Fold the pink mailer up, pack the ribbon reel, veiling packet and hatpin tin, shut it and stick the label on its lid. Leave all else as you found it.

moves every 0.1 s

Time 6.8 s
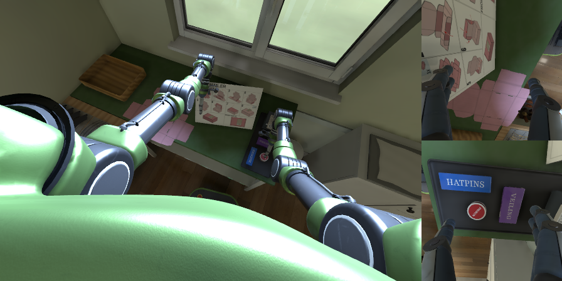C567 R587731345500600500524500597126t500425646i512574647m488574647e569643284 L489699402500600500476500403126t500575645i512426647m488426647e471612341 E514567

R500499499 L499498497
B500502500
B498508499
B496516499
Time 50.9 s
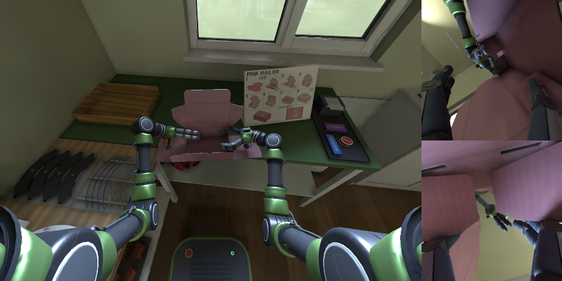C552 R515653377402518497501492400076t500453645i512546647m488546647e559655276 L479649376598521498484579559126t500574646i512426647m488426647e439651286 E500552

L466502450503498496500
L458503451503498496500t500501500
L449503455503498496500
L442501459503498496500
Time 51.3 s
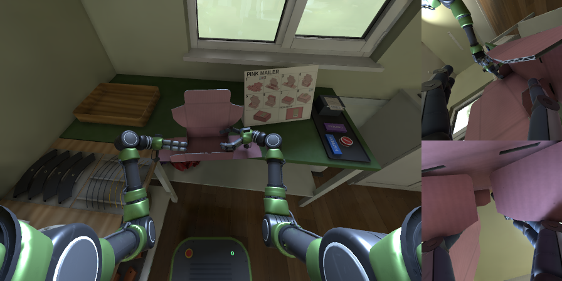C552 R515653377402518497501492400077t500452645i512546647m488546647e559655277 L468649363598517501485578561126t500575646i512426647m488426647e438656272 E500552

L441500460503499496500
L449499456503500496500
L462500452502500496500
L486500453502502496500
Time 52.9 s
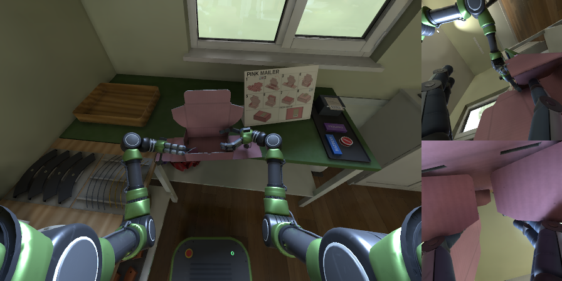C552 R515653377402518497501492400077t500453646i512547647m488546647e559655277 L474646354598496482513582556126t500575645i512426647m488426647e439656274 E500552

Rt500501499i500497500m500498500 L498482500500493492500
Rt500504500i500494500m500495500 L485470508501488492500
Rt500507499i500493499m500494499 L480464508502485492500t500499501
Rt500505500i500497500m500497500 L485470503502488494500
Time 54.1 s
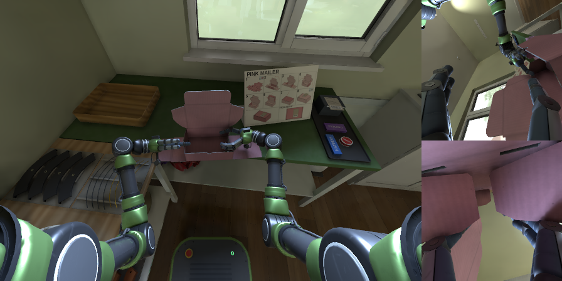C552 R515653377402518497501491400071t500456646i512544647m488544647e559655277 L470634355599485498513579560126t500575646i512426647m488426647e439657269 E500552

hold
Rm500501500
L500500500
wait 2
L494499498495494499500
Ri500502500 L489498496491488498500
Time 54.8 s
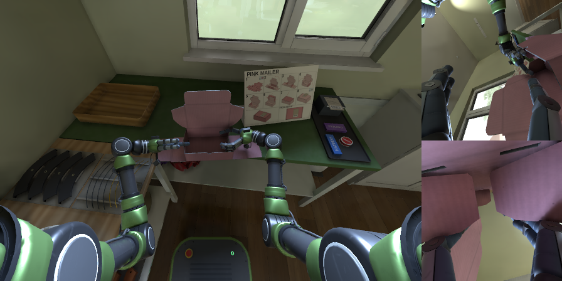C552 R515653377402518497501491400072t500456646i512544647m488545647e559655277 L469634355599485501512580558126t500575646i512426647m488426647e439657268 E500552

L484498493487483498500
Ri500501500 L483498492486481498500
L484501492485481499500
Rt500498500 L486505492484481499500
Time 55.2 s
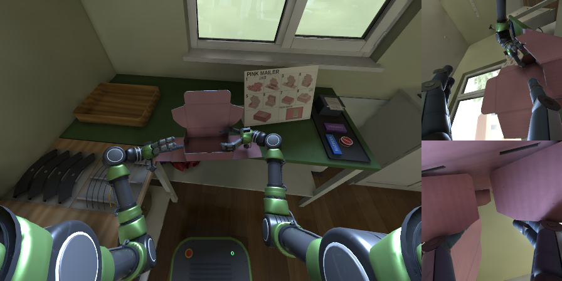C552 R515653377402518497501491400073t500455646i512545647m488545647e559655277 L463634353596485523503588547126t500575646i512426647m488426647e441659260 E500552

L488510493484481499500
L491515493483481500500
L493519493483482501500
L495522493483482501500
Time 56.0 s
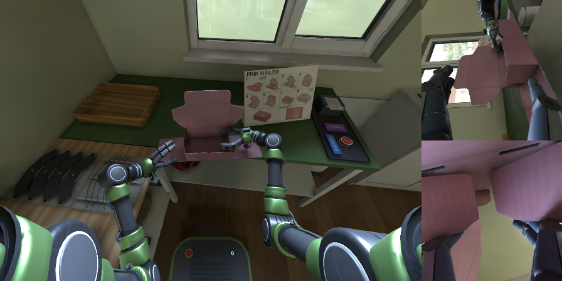C552 R515653377402518497501491400073t500455646i512545647m488545647e559655277 L458646350578503562489599508126t500575646i512426647m488426647e449659242 E500552

L494523498482484503500
L494523500482484504500
L493524503482484504500
L493522505483485504500
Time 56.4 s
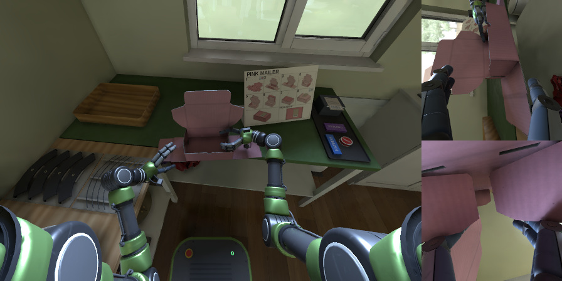C552 R515653377402518497501491400073t500455646i512545647m488545647e559655277 L456653350568517572486598489126t500575646i512426647m488426647e450658238 E500552

L494516505487489503500
hold
hold
hold
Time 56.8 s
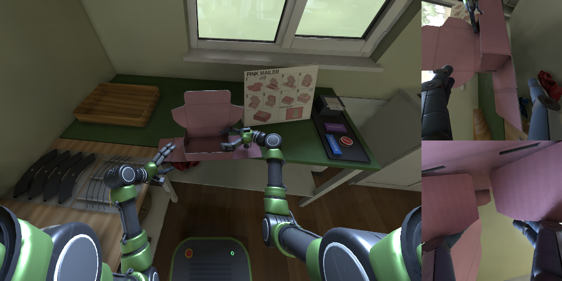C552 R515653377402518497501491400073t500455646i512545647m488545647e559655277 L454657351560527575485596477126t500575646i512426647m488426647e449659238 E500552

hold
hold
hold
hold
L502500501
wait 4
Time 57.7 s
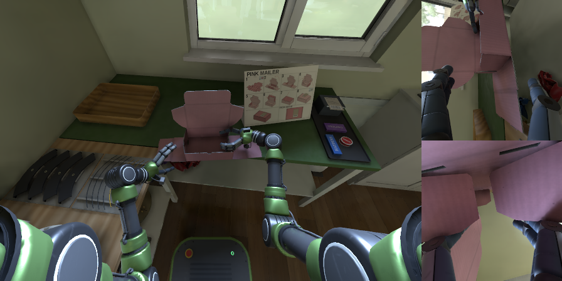C552 R515653377402518497501491400073t500455646i512545647m488545647e559655277 L455657351560527575485596477126t500575646i512426647m488426647e449659238 E500552

L499516502499499500500t500492500i500509500m500509500
L497529506498497500500t500488500i500512500m500512500
L496528517498497499500t500489500i500511500m500511500
L496515527499497497500t500490499i500511499m500511499
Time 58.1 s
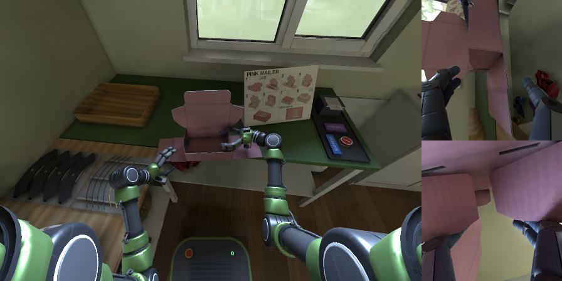C552 R515653377402518497501491400073t500455646i512545647m488545647e559655277 L454664354558528576487596475108t500563646i512438647m488438647e449658238 E500552

L495496528501499494500t500498500i500502500m500502500
L494482521503500491500t500489501i500508501m500508501
L495469512504502488500t500499500i500501500m500501500
L499461506505504486500t500490501i500508501m500508501
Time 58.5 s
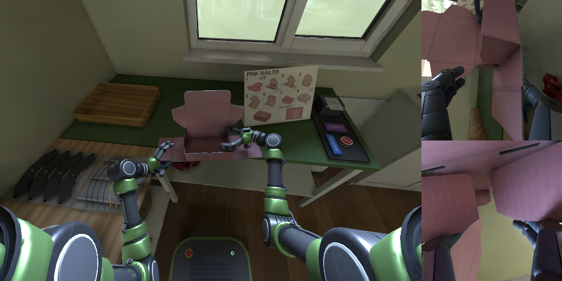C552 R515653377402518497501491400073t500455646i512545647m488545647e559655277 L452659361561520577496597478095t500557646i512445647m488445647e447659245 E500552

L507459504505505485500t500483500i500514500m500514500
L515460503505506485500t500480500i500515500m500515500
L524467503504505486500t500505499i500495499m500495499
L530475503504505488500t500514498
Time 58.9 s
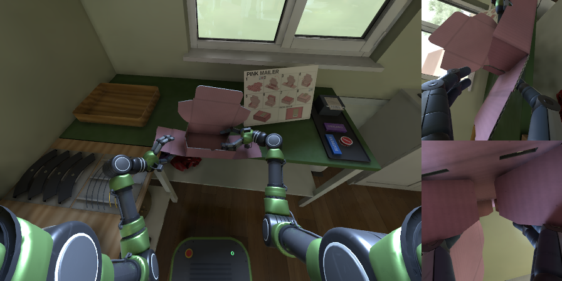C552 R516654377402518497501491400077t500453646i512549646m488545647e559655277 L457646362567506574511598482080t500550646i512452647m488452647e445659249 E500552

L526492503503504491500t500516498
L518509502t500509498
L509523500501501499500t500503500
L505529499500500504500t500499501
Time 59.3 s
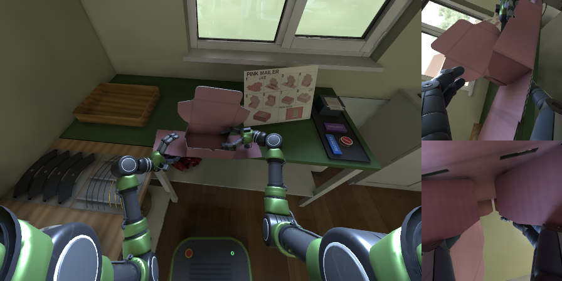C552 R516654377402519497501491400076t500454646i512548646m488545647e559655277 L463649362570501572515598484102t500564644i512445647m488445647e445659248 E500552

L505524499499500510500t500496501
L508515499499501516500t500494501
L510506500499501520500t500494501
L510502500499501521500t500494501
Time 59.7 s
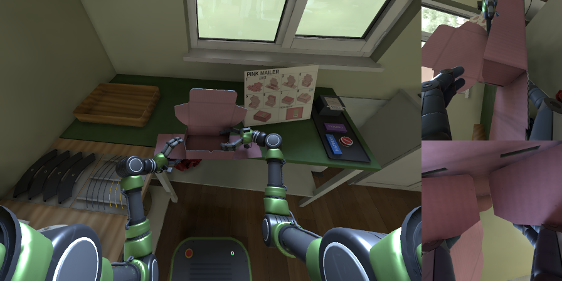C552 R515654377402518497501492400075t500454646i512546647m488545647e559655277 L465654362569513571498599483098t500560645i512445647m488445647e446659247 E500552

L507500501499500516500t500495501
L504500501t500496501
Lt500496501
L501500500
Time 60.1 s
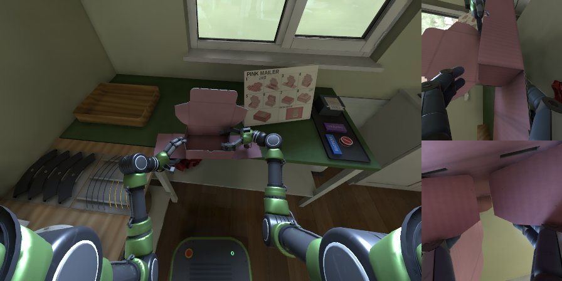C552 R515654377402518497501492400075t500454646i512546647m488545647e559655277 L466654362567521571487598483094t500556646i512445647m488445647e445659248 E500552

hold
hold
L489501500499497501500t500499500
L476503499498494502500
L463504499498492504500
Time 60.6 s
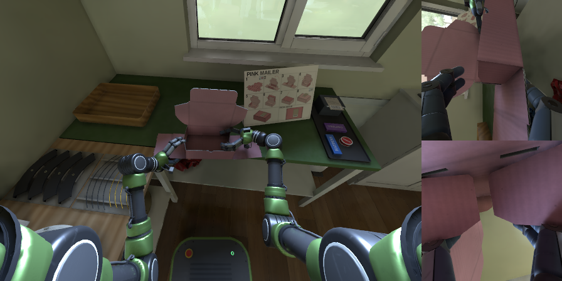C552 R515654377402518497501492400075t500454646i512546647m488545647e559655277 L464655362565522573487597482094t500555646i512445647m488445647e445659247 E500552

L455505498498491504500
R499509499 L452505498497491504500
R499510499 L453505498497491504500t500501500
L460504498497491505500
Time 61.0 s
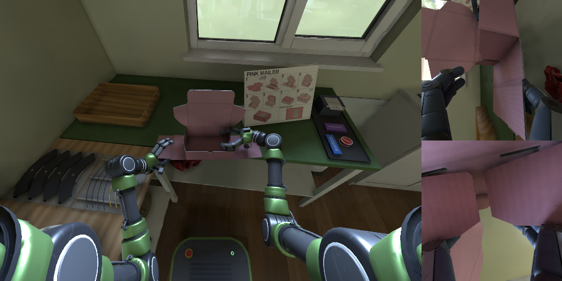C552 R515654377402518497501492400075t500454646i512546647m488545647e559655277 L449656362557527578485596478094t500555646i512445647m488445647e446659248 E500552

R499511498 L469503499497492505500
L481502500498494503500
L490501501
hold
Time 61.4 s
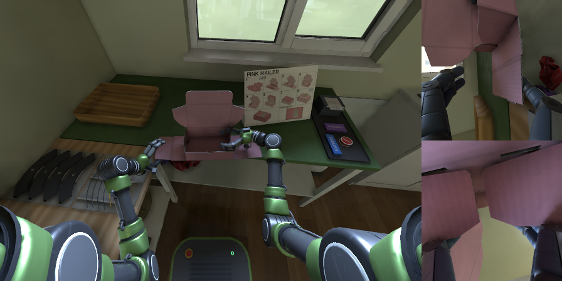C552 R515654377402519497501492400074t500454646i512546647m488545647e559655277 L441657361550531581483595474095t500556646i512445647m488445647e446659249 E500552

R500511499
hold
Lt500500499
hold
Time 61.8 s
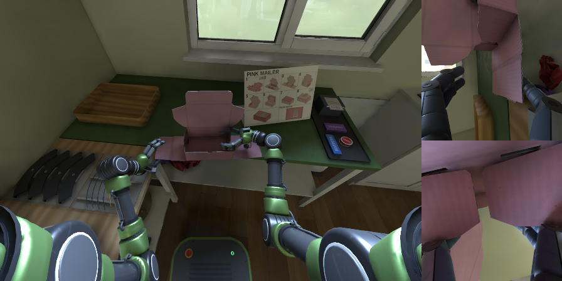C552 R515654378402519497501492400074t500455646i512546647m488545647e559655277 L440657362550531581483595474095t500556646i512445647m488445647e445659249 E500552

L499492500501501497500
L496479499503503492500
L496466499505505487500
L501458499507506485500
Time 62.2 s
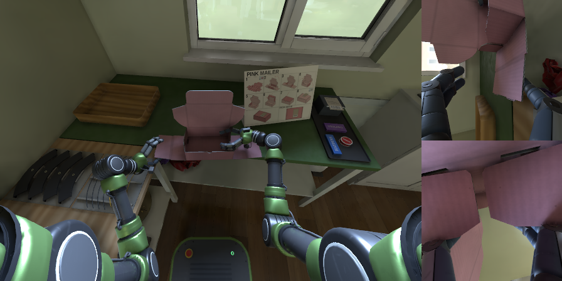C552 R515654378402519498501492400074t500455646i512546647m488545647e559655277 L440654361552527581487596476095t500557645i512445647m488445647e444659251 E500552

L509456499507506484500t500500501
L517457499506506485500
L519465499505505488500
Lt500498501
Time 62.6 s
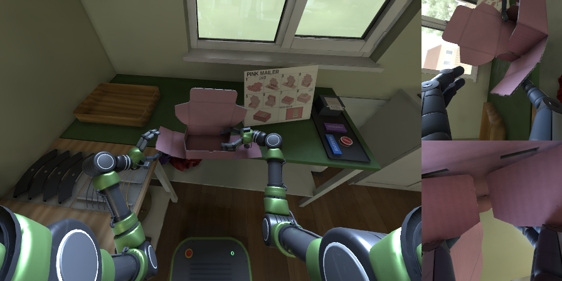C552 R516654378402519498501492400076t500454646i512548646m488545647e559655277 L443638361561511578504599484097t500558645i512445647m488445647e443659255 E500552

L508490500
hold
L502499501500501499500t500498500
hold
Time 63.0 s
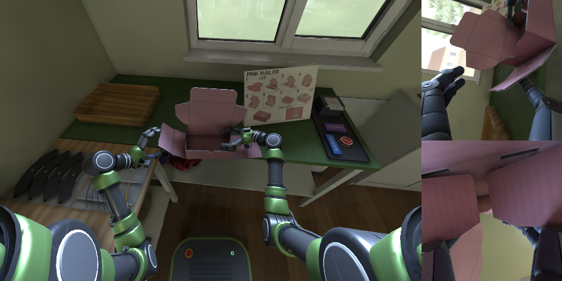C552 R516654378402519498501492400077t500453646i512548646m488545647e559655277 L445635360563508578506599485096t500557646i512445647m488445647e442659255 E500552

L501501501t500498500
L502500501
L512492501500502497500
L524484502501504494500
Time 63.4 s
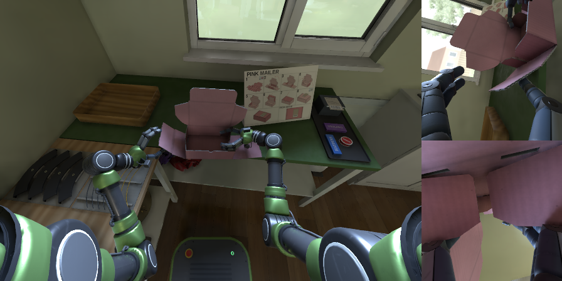C552 R516654378402519498501492400076t500454646i512548646m488545647e559655277 L446635361563507577507599485095t500557646i512445647m488445647e442659255 E500552

R498511498 L536481503501505492500
L542483503501505493500
L544489503500504494500
L541497503500504495500
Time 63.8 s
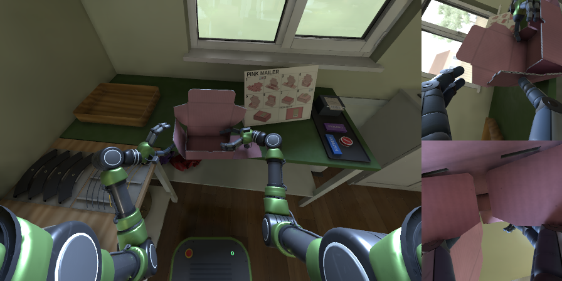C552 R515654378402519498501492400075t500454646i512547646m488545647e559655277 L458629361567502574514598486095t500556646i512445647m488445647e443659256 E500552

L528512502
L513528502499502497500t500499500
L501544502499502499500
L495555502499501500500
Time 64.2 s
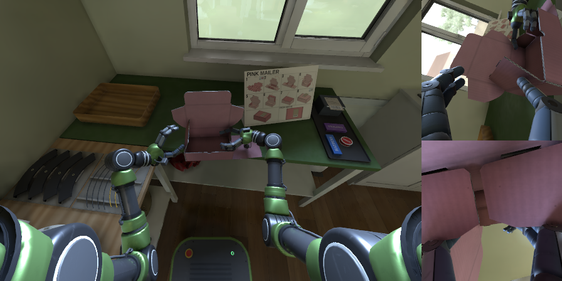C552 R515654378402519498501492400074t500454646i512545647m488545647e559655277 L464635362570500572516597485091t500552646i512445647m488445647e444659252 E500552

L496557502499500502500t500504499
L500553500499500505500t500510499
L506538501499500511500t500515499
L509521501499500516500t500511499
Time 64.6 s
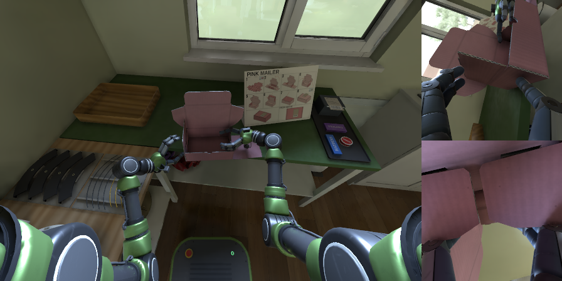C552 R515654378402519497501492400074t500454646i512546647m488545647e559655277 L463651362570503572512598484092t500553645i512445647m488445647e446659247 E500552

L511509501499500520500t500509499
L511504501499500521500
L508501501499500516500
Lt500498500
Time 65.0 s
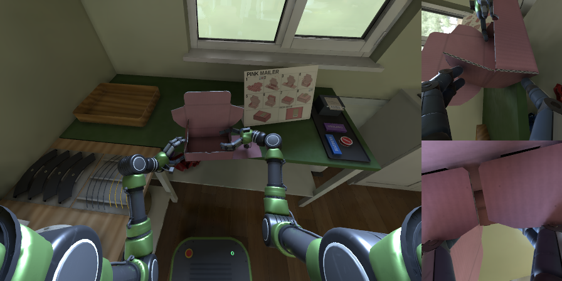C552 R515654378402519497501492400074t500454646i512546647m488545647e559655277 L466654362568517571493598483101t500562645i512443646m488445647e446659248 E500552

Lt500495501
Li500502500
hold
Li500503500
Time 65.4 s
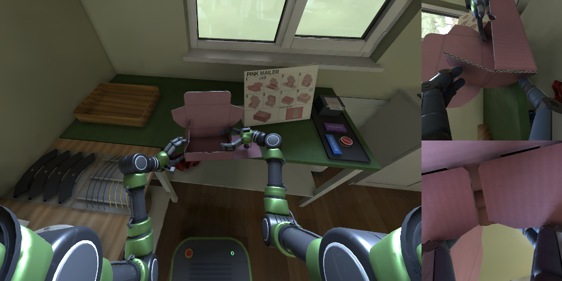C552 R515654378402519497501492400074t500454646i512546647m488545647e559655277 L466654362567521571488598483097t500557645i512443646m488445647e445659248 E500552

R499511498 L503501502500501504500t500495500i500507500m500505500
R497511498 L507501505501503511500
R496511498 L510500508502504517500t500495500m500505500
R495511498 L511497509503505521500t500495500i500507501m500505500
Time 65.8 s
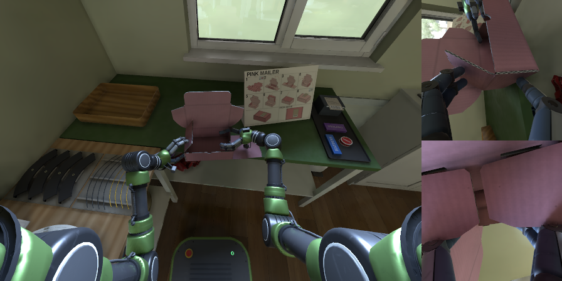C552 R515654378402519497501492400074t500454646i512546647m488545647e559655277 L468654363566527570476596485087t500552645i512447646m488450647e445659250 E500552

L509496510502505523500t500495500i500507501m500505500
L508495510502504523500t500495500i500507501m500505500
L508495511502504523500t500495500m500505500
R498511499 L507497511501504523500t500495500i500506500m500505500
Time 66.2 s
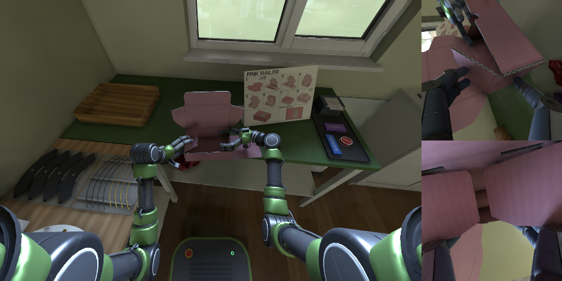C552 R514654377402519497501492400075t500454646i512546647m488545647e559655277 L470653366562540568456589488077t500547645i512452647m488455647e445659256 E500552

L506499510501504523500t500495500i500505500m500505500
L505500511500504523500t500495500i500505500m500505500
L505502511500504523500t500495500i500505500m500505500
L504504511499503523500t500495500i500505500m500505500
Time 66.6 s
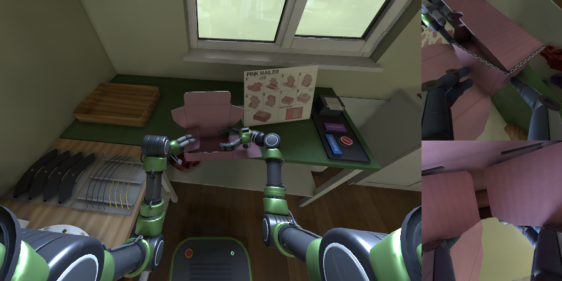C552 R514654378402519497501492400075t500454646i512547646m488545647e559655277 L471653369553554565434575492067t500542645i512455646m488460647e446658264 E500552

L504507511498503523500t500495500i500505500m500505500
L503510511498503523500t500495500i500501500m500505500
L502511512497504523500t500495500m500505500
L501513511497504523500t500495500m500505500
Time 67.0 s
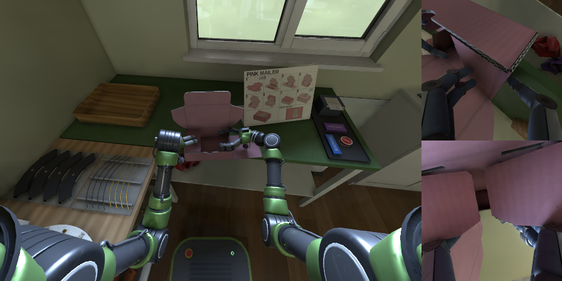C552 R514654378402519497501492400075t500454646i512547646m488545647e559655277 L472656372540567562417556493058t500536645i512456646m488466647e449657270 E500552

L501513512496504523500t500495500m500505500
L501515511496504523500t500495500m500505500
R498510498 L501514510495504523500t500495500m500505500
L500515507495504523500t500495500m500499500
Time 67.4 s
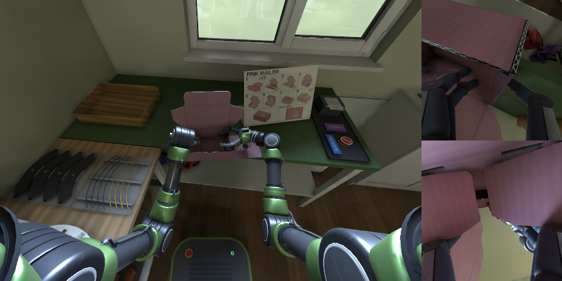C552 R514654378402519497501492400075t500454646i512547646m488545647e559655277 L472660376525578557406533496050t500530645i512456646m488469647e453656274 E500552

L500514505494505523500t500495500
L499513504494505522500t500497499i500503500m500504499
L499511503495504519500t500496499i500505500m500507499
L497509503i500505500m500508499
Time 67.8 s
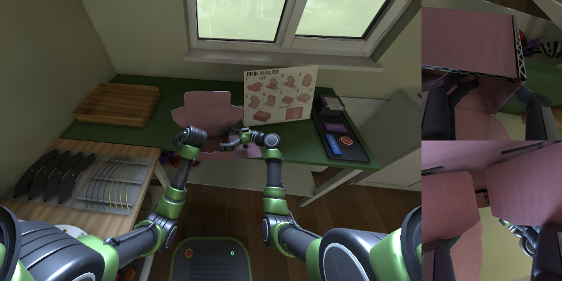C552 R514654377402519497501492400075t500454646i512547646m488545647e558655277 L471664377506586551400507500043t500525645i512460646m488471646e456654277 E500552

L496507503t500496499i500504500
L493504503t500496499i500504500
L493502502m500505500
Lt500496500i500504500m500506500
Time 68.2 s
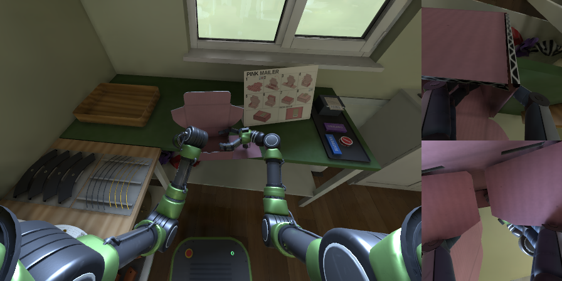C552 R514654377402519497501492400075t500454646i512547646m488545647e558655277 L470665377504586550400504500037t500521644i512463646m488473646e456654278 E500552

L497500501500500500500t500496500i500504500m500507500
Lt500495499i500505500m500508499
Lt500494498i500505499m500510498
Lt500494498i500506499m500511498
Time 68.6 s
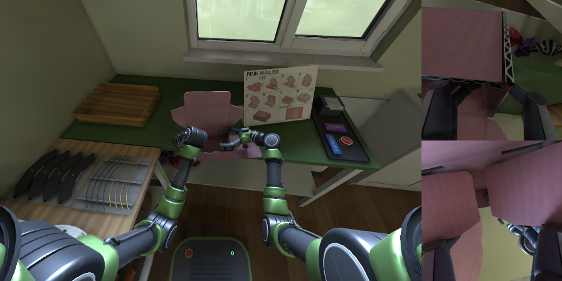C552 R514654377402519497501492400075t500454646i512547646m488545647e558655277 L469665377504586550400504500027t500517643i512469646m488476646e456654278 E500552

R500500500500500500500 L500500500t500494498i500506499m500511497
Lt500493498i500505499m500510497
Lt500492498i500505500m500511498
Lt500491497m500511497
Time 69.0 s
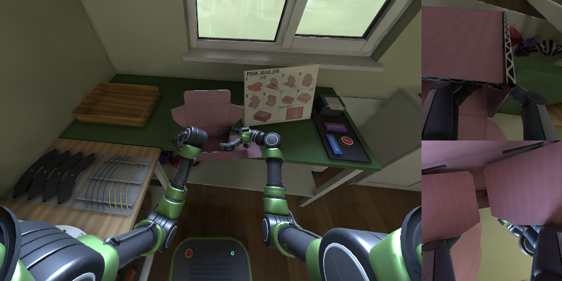C552 R514654377402521497501492400075t500454646i512546647m488545647e558655276 L469665377504586550400504500023t500516643i512473645m488478646e456654277 E500552

Lt500490497i500505499m500512497
Lt500488496i500506499m500513497
Lt500487495i500506498m500514496
R499505498499500503500 L499499499t500486495i500507499m500515496
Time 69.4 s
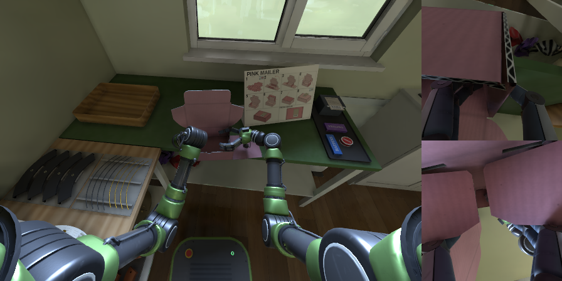C552 R514654377402520497501492400075t500454646i512546647m488545647e559655276 L469665377504586550400504500021t500515644i512474646m488479647e456654277 E500552

R498510496498500505500 L499498498t500485494i500507498m500515495
R498512496498500506500 L499499498500500503500i500507498
L500501499499500507500t500487495
R499512497 L501504500499500510500
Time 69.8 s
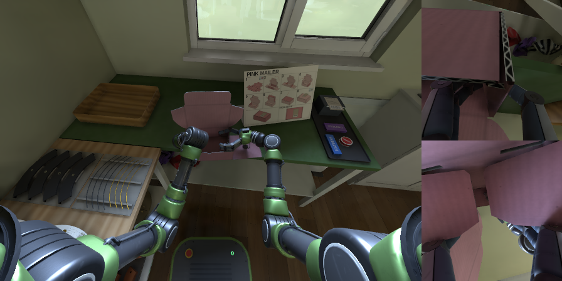C552 R514654377401516497501492400075t500454646i512546647m488545647e559655276 L469665377500587550400500501021t500514644i512474645m488479647e456654277 E500552

L501505501499500512500
L501505500500500510500t500485494i500509498m500516495
Lt500482492i500510498m500517495
Lt500480490i500512497m500518494
